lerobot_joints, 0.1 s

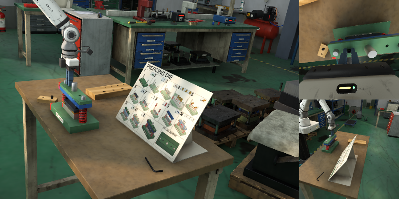R joints 9 35 105 0 40 167, 582 -86 153, 0 0 -100, 7 -100 0, 12. Torso joints 608. Base. Camera 224 -1428 652, 47 80 -37, 88 -46 11
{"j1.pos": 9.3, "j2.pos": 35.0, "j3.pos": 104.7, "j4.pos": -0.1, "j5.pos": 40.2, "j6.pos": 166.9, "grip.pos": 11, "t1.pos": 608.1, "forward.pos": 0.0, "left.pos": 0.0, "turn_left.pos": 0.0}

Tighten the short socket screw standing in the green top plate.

{"j1.pos": 9.3, "j2.pos": 34.9, "j3.pos": 104.7, "j4.pos": -0.1, "j5.pos": 40.3, "j6.pos": 166.8, "grip.pos": 20, "t1.pos": 608.2, "forward.pos": -0.1, "left.pos": 0.0, "turn_left.pos": 0.0}
